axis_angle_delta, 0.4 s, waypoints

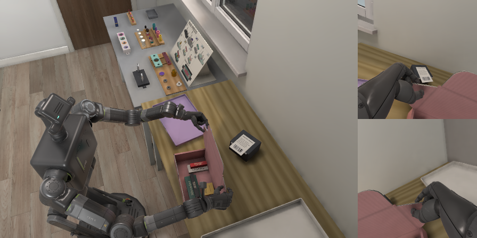R 734 -99 1112, 21 81 -54, 97 -25 0, 6, tips 15 32 124, 15 63 125, 7 43 74, -10 40 66, -22 39 59. L 639 252 1113, 60 -59 -55, -70 -71 0, 8, tips 15 -31 125, 15 -64 126, 6 -44 74, -10 -40 66, -22 -39 59. Base. Camera 590 -699 2304, -6 65 -76, 100 7 -2

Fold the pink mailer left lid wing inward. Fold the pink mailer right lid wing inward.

right position: -0.1 0.2 0.0; gripper: 0.1; thumb: -0.1 0.7 0.0; index: 0.0 -0.7 0.0; middle: 0.0 0.0 0.0; ring: 0.0 0.0 0.0; little: 0.0 0.0 0.0
left position: 0.0 -0.2 0.1; rotation: -0.15 -0.15 0.98 0.1; gripper: 0.1; thumb: 0.0 -0.8 0.0; index: 0.1 1.0 0.0; middle: 0.0 0.0 0.0; ring: 0.0 0.0 0.0; little: 0.0 0.0 0.0
base: 0.0 0.0 0.0
